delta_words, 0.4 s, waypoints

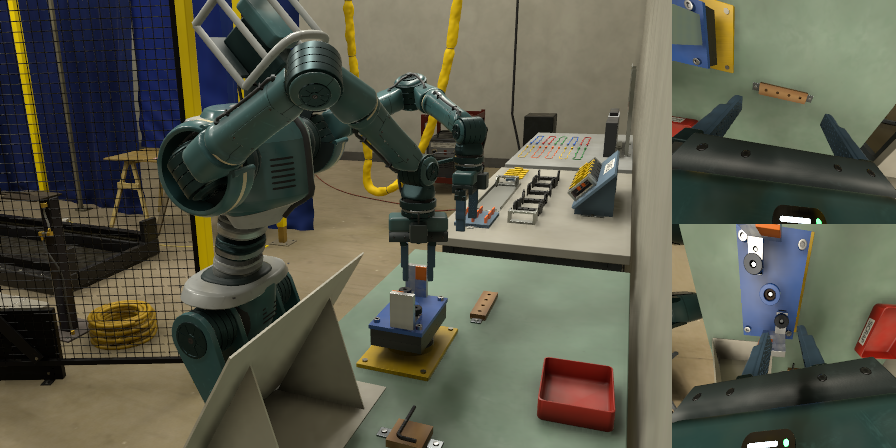R 148 428 1132, 1 100 0, 100 -1 -9, 36. L 297 393 1392, 0 100 0, 42 0 91, 110. Base. Camera 1434, -1 27 96, 100 3 0

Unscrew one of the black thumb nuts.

R left 5 down 60 near 2 cw 3 L right 0
